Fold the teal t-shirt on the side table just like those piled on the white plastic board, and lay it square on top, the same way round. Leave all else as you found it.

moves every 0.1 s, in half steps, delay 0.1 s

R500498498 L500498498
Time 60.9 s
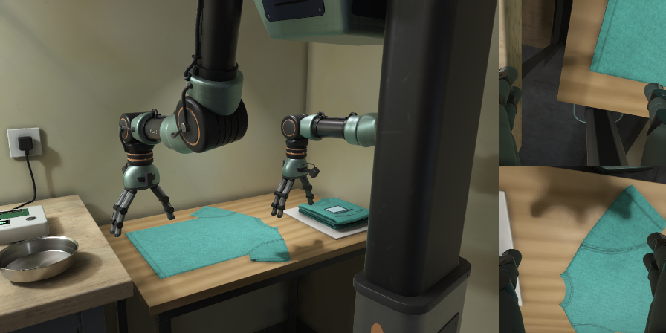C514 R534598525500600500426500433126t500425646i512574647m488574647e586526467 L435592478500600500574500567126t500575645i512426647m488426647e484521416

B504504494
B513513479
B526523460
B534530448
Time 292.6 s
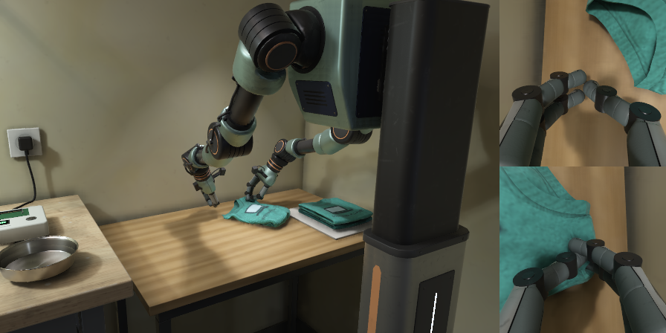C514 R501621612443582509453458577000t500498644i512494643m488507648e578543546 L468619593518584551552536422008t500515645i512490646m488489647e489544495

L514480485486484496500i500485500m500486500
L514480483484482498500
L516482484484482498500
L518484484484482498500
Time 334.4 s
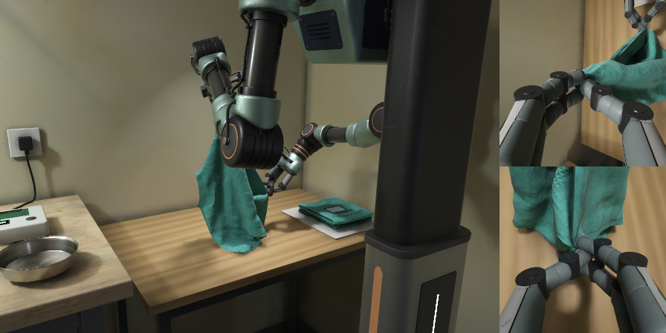C514 R517597558436573475448483584000t500500643i512502647m488495643e596533504 L481532534508570571540564434000t500506646i512494648m488494647e502534426

B453516502
B445519502
B439521502
L498500502 B436522502
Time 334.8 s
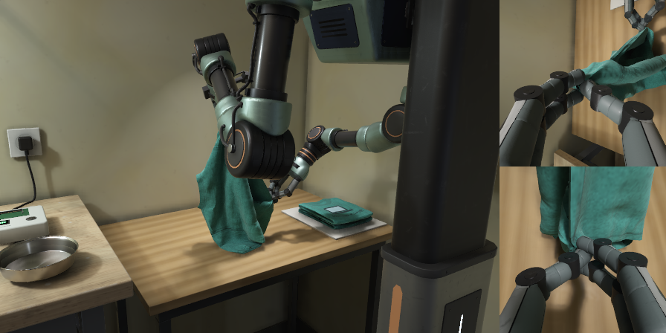C514 R520597539436573476448483583000t500500643i512502647m488495643e599533488 L484531515507569572540564434000t500506646i512494648m488494647e505534410

B436522502
B436522503
B440520502
B446518502
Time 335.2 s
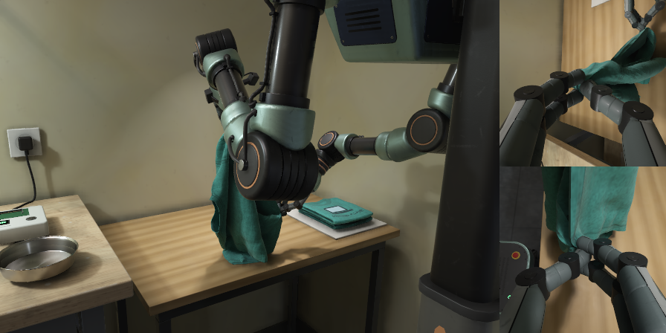C514 R525597507437573475447483583000t500500643i512502647m488495643e605533455 L489532483507569572540564435000t500506646i512494648m488494647e512534376

B455516501
B463513502
B474509501
R499502506 B485505501
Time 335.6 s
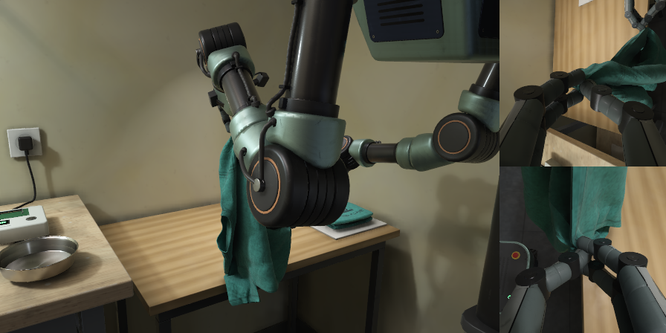C514 R528596488437573475447482583000t500500643i512502647m488495643e608532438 L493531463506569572541564435000t500506646i512494648m488494647e515534359

hold
hold
hold
hold
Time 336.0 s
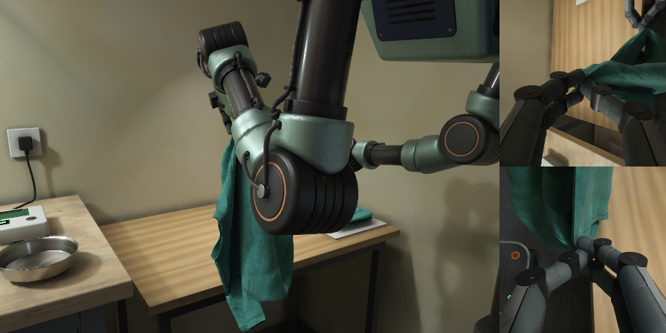C514 R528597486437573475447483583000t500500643i512502647m488495643e608532437 L493532462506569572541564435000t500506646i512494648m488494647e515534358

hold
hold
hold
hold
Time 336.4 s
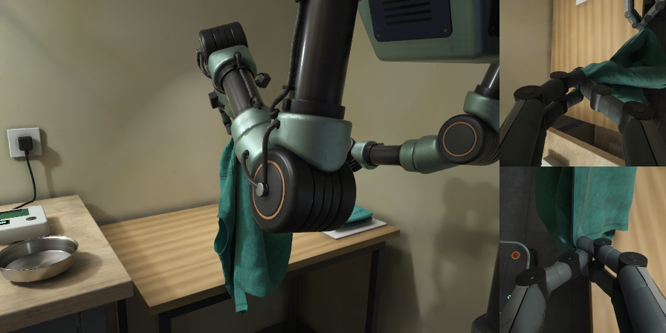C514 R528597486437573475447482583000t500500643i512502647m488495643e608533437 L493532462506569572541564435000t500506646i512494648m488494647e515534358

hold
hold
R502498498
hold
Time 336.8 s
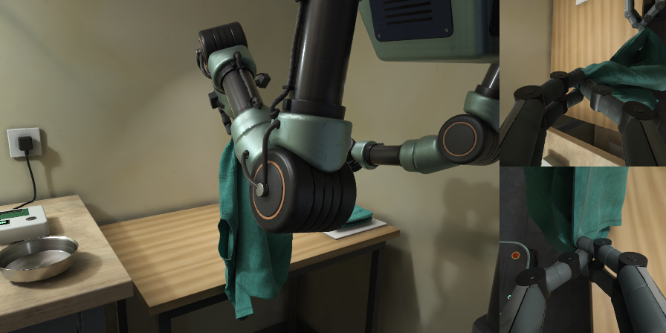C514 R528597486437573475447483583000t500500643i512502647m488495643e608532437 L493532462506569572541564435000t500506646i512494648m488494647e515534358

hold
hold
hold
hold
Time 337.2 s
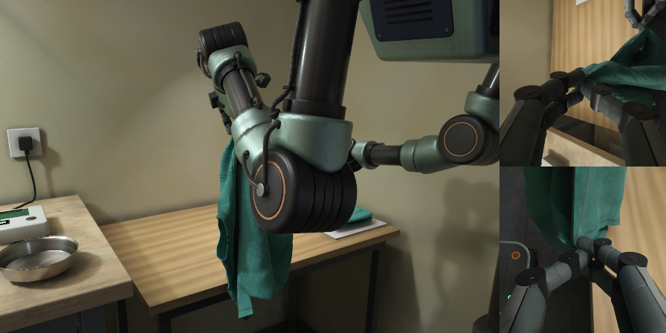C514 R528597486437573475447483583000t500500643i512502647m488495643e608533437 L493532462506569572541564435000t500506646i512494648m488494647e515534358

L502498498
hold
hold
hold
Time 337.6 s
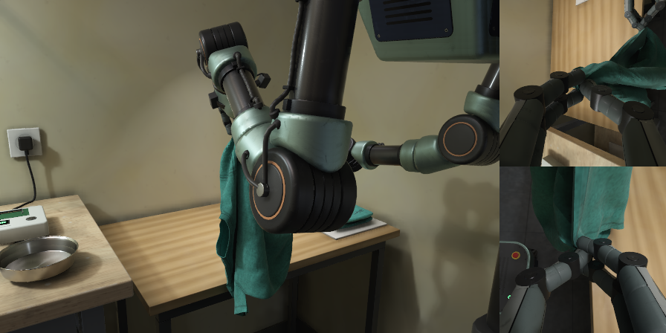C514 R528597486437573475447483583000t500500643i512502647m488495643e608533437 L493532462506569572541564435000t500506646i512494648m488494647e515534358

hold
hold
hold
hold
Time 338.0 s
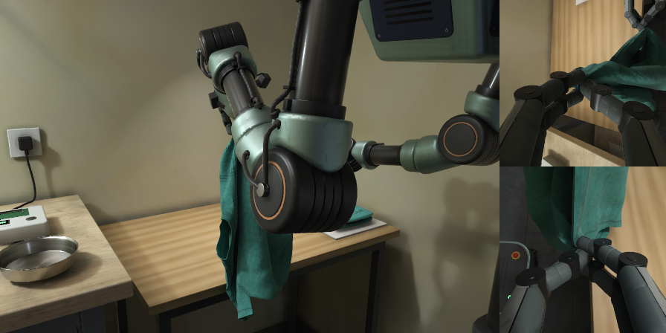C514 R528597486437573475447483583000t500500643i512502647m488495643e608533437 L493532462506569572541564435000t500506646i512494648m488494647e516534358

hold
hold
hold
hold
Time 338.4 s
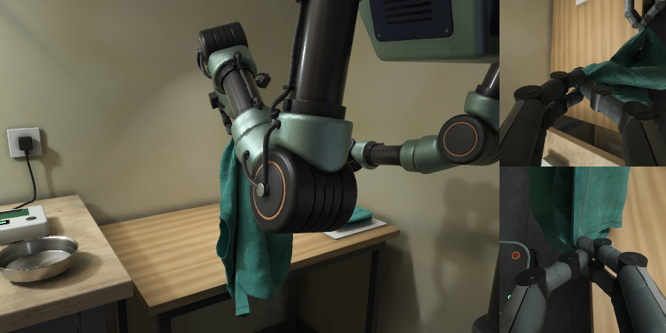C514 R528597486437573475447483583000t500500643i512502647m488495643e608533437 L493532462506569572541564435000t500506646i512494648m488494647e516534358

hold
hold
hold
hold
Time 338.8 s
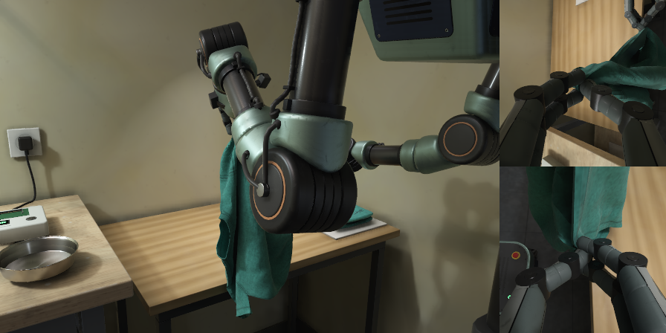C514 R528597486437573475447483583000t500500643i512502647m488495643e608533437 L493532462506569572541564435000t500506646i512494648m488494647e516534358

hold
hold
R500502498498500502500 L506496501502502498500
R498504496 L511496505
